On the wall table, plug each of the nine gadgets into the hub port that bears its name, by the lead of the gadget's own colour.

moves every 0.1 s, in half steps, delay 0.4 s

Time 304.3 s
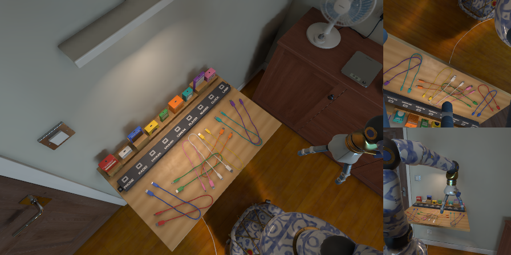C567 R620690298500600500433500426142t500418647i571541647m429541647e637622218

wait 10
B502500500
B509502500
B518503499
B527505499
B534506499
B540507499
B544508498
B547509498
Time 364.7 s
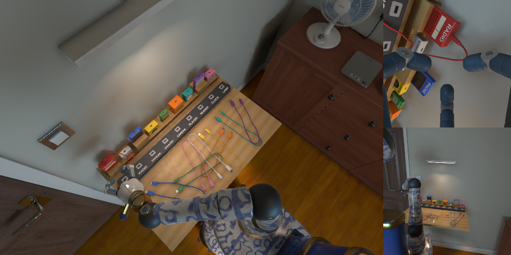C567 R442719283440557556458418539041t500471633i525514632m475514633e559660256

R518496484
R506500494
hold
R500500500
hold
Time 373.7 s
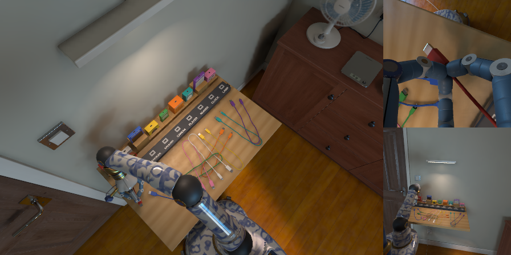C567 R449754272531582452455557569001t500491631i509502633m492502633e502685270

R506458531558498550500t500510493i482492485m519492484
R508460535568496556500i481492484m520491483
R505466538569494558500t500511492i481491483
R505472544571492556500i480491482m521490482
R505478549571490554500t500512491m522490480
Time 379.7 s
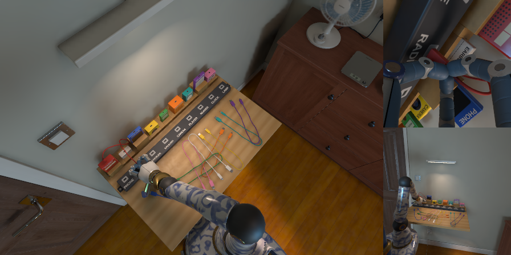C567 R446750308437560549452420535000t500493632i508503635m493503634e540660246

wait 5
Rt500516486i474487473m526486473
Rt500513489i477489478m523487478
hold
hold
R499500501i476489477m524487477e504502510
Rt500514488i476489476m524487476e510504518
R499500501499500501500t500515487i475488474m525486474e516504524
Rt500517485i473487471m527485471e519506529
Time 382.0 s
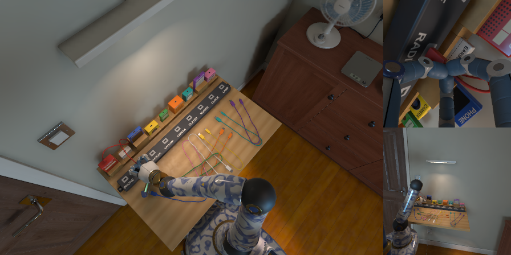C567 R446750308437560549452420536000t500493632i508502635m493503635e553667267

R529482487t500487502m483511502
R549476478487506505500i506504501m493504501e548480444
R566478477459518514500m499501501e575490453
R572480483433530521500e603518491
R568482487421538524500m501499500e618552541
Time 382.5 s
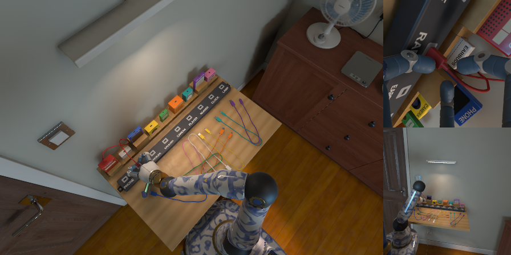C567 R447749307437560549452420536034t500474633i521512632m479512632e554667268

R561490489417540520500e615580571
R559498490415542513500e596586573
R556502490415544508500e573576556
R554504493415548502500e550560537
R554508496415550496500e536544523
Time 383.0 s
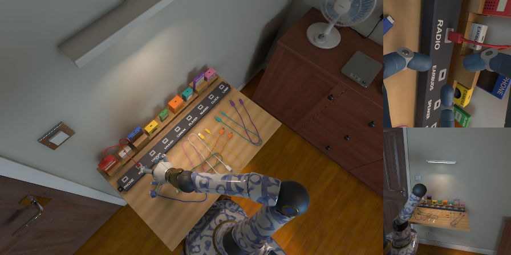C567 R466744301436571530480448583041t500472633i525514633m475514633e581673267

R556512496418552491500e526532514
R556516496419552486500e516518507
R556522496420552479500e507510504
R552526497426550476500
R547534498436544475500
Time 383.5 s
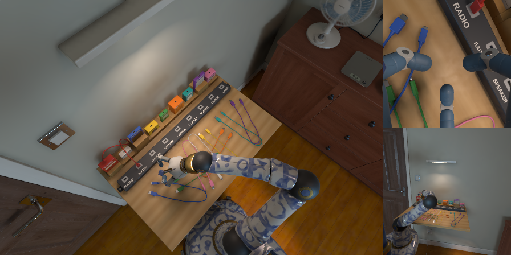C567 R480746299441581500523518596041t500472633i525514633m475514633e595687275

R538538501450534477500
R524538501469522484500
R514530500484512490500
R504516498
hold
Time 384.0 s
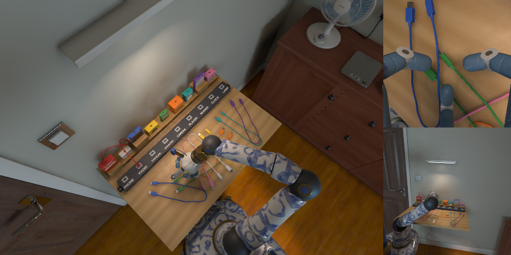C567 R494753297450582472563557553041t500472633i525514633m475514633e595688276

hold
R500500500
R493502493503502497500t500505500i496498500m504498500e496498502
R474510481507502490500e470476499
R465516475508502486500t500505500i496497500m504498500e452462498
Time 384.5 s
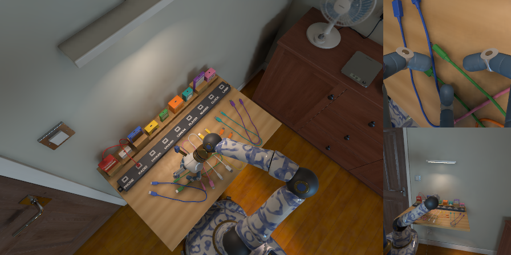C567 R495758297452582469568557545041t500472633i525514633m475514633e594688277

R476520482t500503500i496497500m504498500e465474499
R493518493503500497500t500503500i496497500m504498500e486494503
R501516499t500503499i495498500m504498500e499504504
R501514501t500504499i495498500m504498500
R501514501t500504500i495498500m504497500
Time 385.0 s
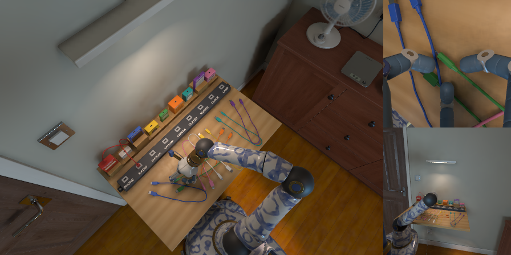C567 R491760293458586473573550546032t500477633i521512633m479512633e589684277

R501512501i496497500m504497500
R504508501t500503500i496497500m504497500
R503506503t500504500i496497500m505498500
R503504503t500505500i495498500m505498500
R503504503i495498500m505498500
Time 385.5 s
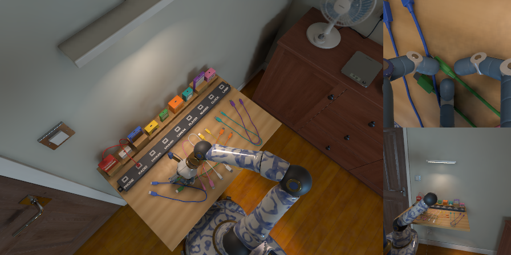C567 R491765293458587473573550547018t500482633i514508633m485508633e587684278

Rt500499500i495498500m505498500
R503506503i495498500m500501500
Rt500499500i499500499m501500499
Rt500504498i495498496m506499496
Rt500504499
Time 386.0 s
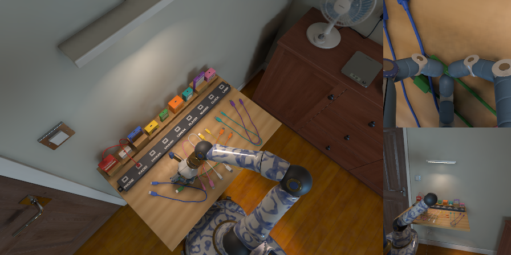C567 R492765294458587473573550547007t500486632i508505633m490505633e587685278

R500500500
R500490500t500503500m507498496
R500478500t500502500i494498496
R501468499t500503499i493497495m508497495
R500462500t500503499i491497494m509497494
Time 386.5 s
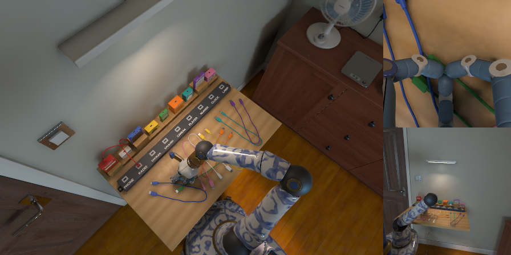C567 R492765294458587473573550547004t500488630i508503633m490503633e588685278

R500456500m510497494e504494490
R500460500t500503499i490497493m511497493e504496493
R500478500i489496492m512496492
Rt500504498i488496492
Rt500504498i487495491m513495491
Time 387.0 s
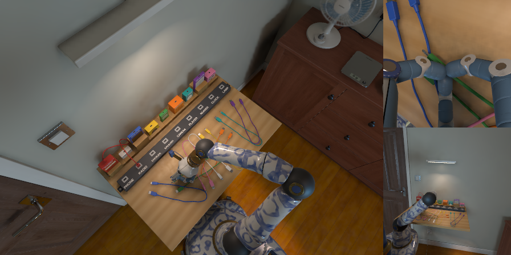C567 R492757294458587473573550547002t500491630i508502633m491503632e588682275

Rt500505497i486495490m514495490
R500488500499500501500i485494489m514494489
R504460501497500506500t500506496i485494488m515494488
R511428505495502514500t500507496i484493488m516494488
R521398512492502528500i484493487m516493487e558534483
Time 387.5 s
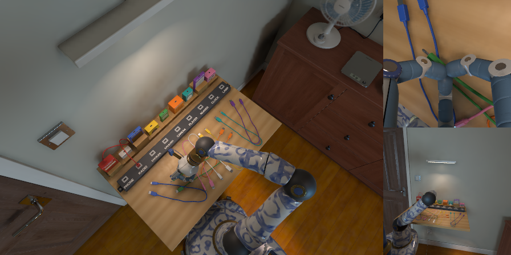C567 R492754294458587473573550547001t500491630i508502633m491502633e589682274

R532380519488504541500t500508495i483493486m517493486e576556487
R540376522484504548500i482492485m518492485e578566491
R543376524483506553500t500509494i481492484m519492484e571570493
R546378527481508554500e562572493
R549380527483510556500t500510493i480491482m520491482e555572492
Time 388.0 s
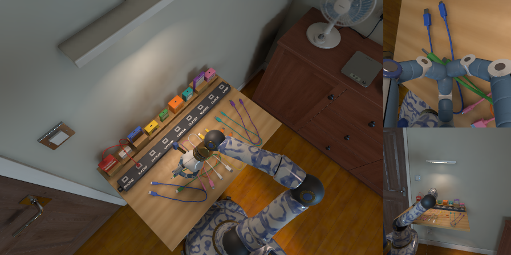C567 R495734296442576470563565542001t500492630i508502633m491502633e599688270

R549382527483512556500i479490482e548568490
R549382527481516554500t500511493i479490481m521490481e541564492
R549382527483518553500t500511492i478490480m522490480
R549380527484518551500t500512491i477489479m522490479
R546382524484520548500i477489478m523489478
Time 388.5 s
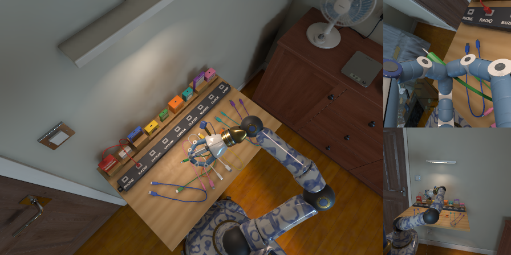C567 R506701303412536468528592528001t500492630i508502633m492502633e615705267

R544382526484522546500t500513490i476489477m524489477e517530488
R546378524484522543500i476488476m524489476e512520490
R543376524485522539500t500514489i475488475e507504490
R542376523485522536500i474488474m525488474
R539374523487522531500t500515489
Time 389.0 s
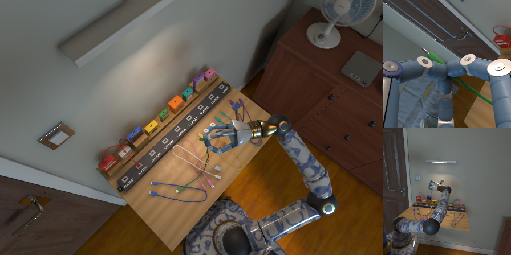C567 R517672309402496481493599514000t500492630i508502634m492502634e621713264

R537372522488522527500t500515488i473487473m526488473
R532370519491522524500i473487472m527487472
R527370518491520521500t500516487i472486471m527487471
R523370514491518519500i472486470m528487470
R516382510492516514500t500517486i471486469m528486469e463438490
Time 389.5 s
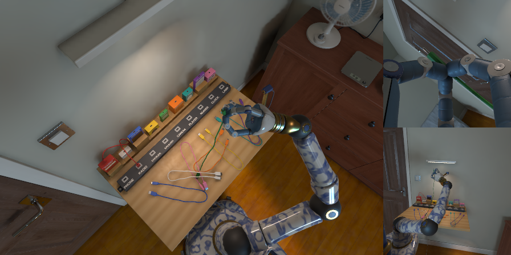C567 R529635316407463505464593507000t500493630i508502634m492502634e621709260

R510402507496512510500e462446494
R504426504e466456498
R500450503499504504500e476470499
R499476501e489488500
hold
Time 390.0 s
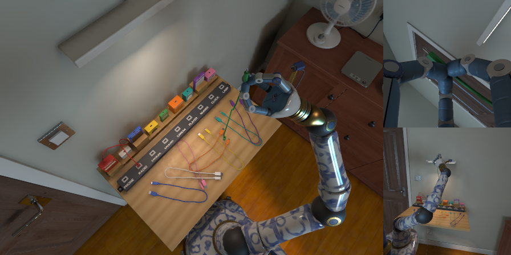C567 R535604320414453520453588507000t500493631i508502634m492502634e612692256

hold
R500500500
hold
hold
hold
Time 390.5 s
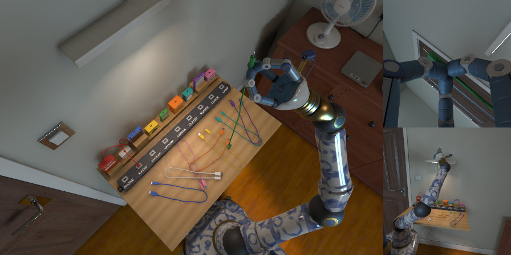C567 R535597320415451522452587508000t500493631i508502634m492502634e609688256

hold
hold
hold
hold
hold
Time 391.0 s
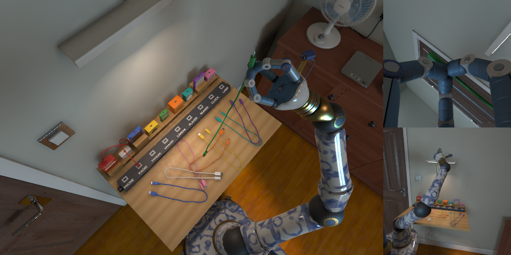C567 R535597320415451522452587508000t500493631i508502634m492502634e609688256

hold
hold
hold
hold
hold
